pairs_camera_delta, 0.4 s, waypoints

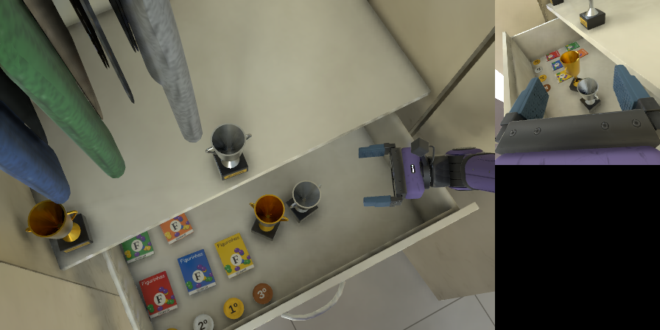R 243 24 978, -98 9 18, -2 -94 33, 94. Camera 1791, 0 -33 -94

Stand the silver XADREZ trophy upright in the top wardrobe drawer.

position x=+9 y=-4 z=-14 rotation rx=+0.0 ry=+0.3 rz=-0.2
